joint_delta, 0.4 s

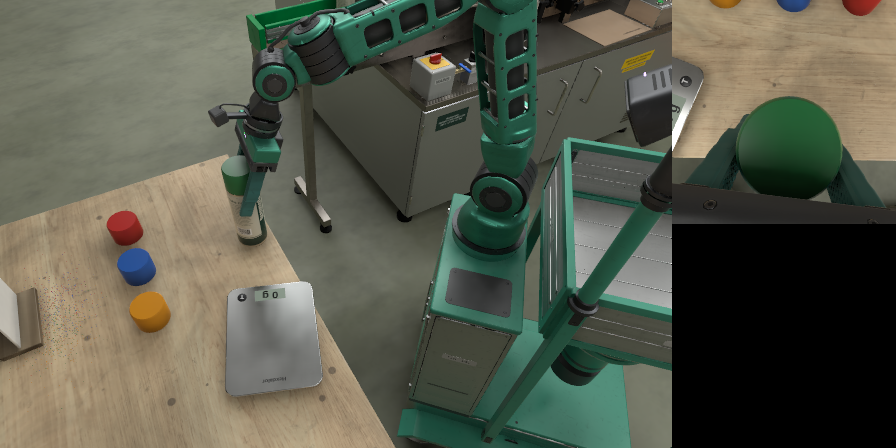R joints 13 10 46 106 8 46 166, 776 215 128, 27 21 -94, 62 -78 0, 65. Camera 397 792 800, 20 -63 -75, -96 -30 0

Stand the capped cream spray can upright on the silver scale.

R464486522460515554513492
